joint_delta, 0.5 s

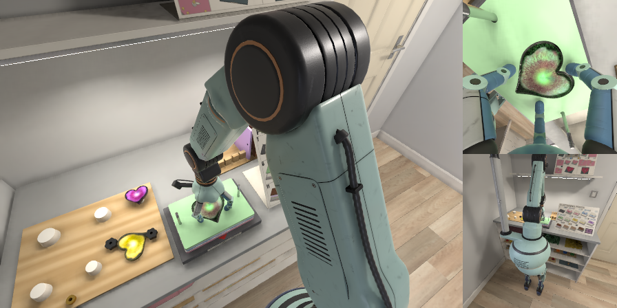R joints -10 23 122 -2 30 71, 396 69 935, 0 0 -100, 51 -86 0, 87, tips 0 -51 147, 46 27 147, -44 25 147. Torso joints 308. Base. Head -27 46. Camera 41 174 1561, 62 -31 -72, -45 -89 0

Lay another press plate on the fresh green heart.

R519460466491563541473t500514500i487492500m512493500 B500500500 E500501
